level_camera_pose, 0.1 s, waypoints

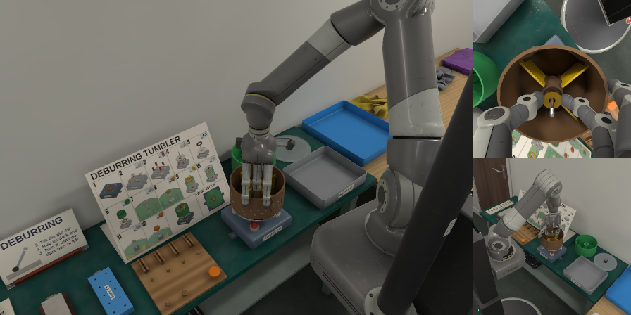R 58 816 880, 0 100 0, -10 0 -100, 24, tips 0 -24 176, 30 94 176, 0 23 178, -30 94 176. Base. Camera 1812, 0 64 77, 100 1 0
R515704470500600500490500400024t500500500i500500500m500500500r500500500 B500500500

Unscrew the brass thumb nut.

R515704470500600500490500401010t500501500i500501500m500500501r500501500 B501500499
